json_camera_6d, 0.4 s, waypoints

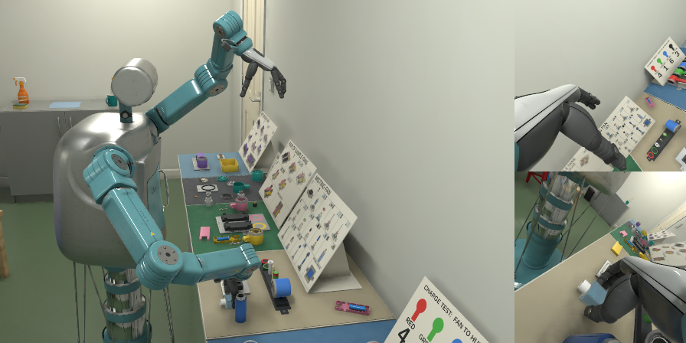R -79 397 1553, -2 94 33, -28 -32 90, 43, tips 15 18 124, 21 76 126, 4 75 125. L 15 -235 1509, -2 94 33, -100 -2 -1, 96, tips 15 12 123, 21 -106 124, 4 -106 125. Base. Camera 920, 2 -94 -34
{"right": {"position": [-0.079, 0.397, 1.553], "rotation": [-0.958, 0.074, -0.276, -0.285, -0.321, 0.903], "gripper": 0.043, "thumb": [0.015, 0.018, 0.124], "index": [0.021, 0.076, 0.126], "middle": [0.004, 0.075, 0.125]}, "left": {"position": [0.015, -0.235, 1.509], "rotation": [0.003, 0.335, -0.942, -1.000, -0.017, -0.010], "gripper": 0.096, "thumb": [0.015, 0.012, 0.123], "index": [0.021, -0.106, 0.124], "middle": [0.004, -0.106, 0.125]}, "base": [0.000, 0.000, 0.000]}

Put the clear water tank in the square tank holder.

{"right": {"position": [-0.087, 0.400, 1.551], "rotation": [-0.883, 0.456, -0.111, -0.280, -0.323, 0.904], "gripper": 0.043, "thumb": [0.015, 0.017, 0.124], "index": [0.021, 0.076, 0.126], "middle": [0.004, 0.075, 0.125]}, "left": {"position": [0.015, -0.235, 1.509], "rotation": [0.003, 0.335, -0.942, -1.000, -0.017, -0.010], "gripper": 0.096, "thumb": [0.015, 0.012, 0.123], "index": [0.021, -0.106, 0.124], "middle": [0.004, -0.106, 0.125]}, "base": [0.000, 0.000, 0.000]}
